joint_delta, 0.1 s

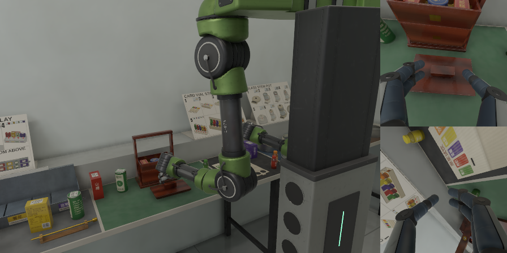R joints -17 -7 105 -61 -33 -98, 609 -128 166, 70 9 -71, -67 42 -61, 18, tips 0 -18 146, 12 17 147, -12 17 147. L joints 19 -13 103 56 -71 42, 521 247 79, 73 0 -68, 0 -100 -1, 73, tips 0 46 145, 12 -44 147, -12 -44 146. Torso joints 705. Base. Camera -577 626 664, 88 -39 -27, -42 -91 -4

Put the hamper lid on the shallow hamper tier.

R499500500499498501499t500500500i500500500m500500500 L499502492502504495501t500500500i500500500m500500500 B500500500
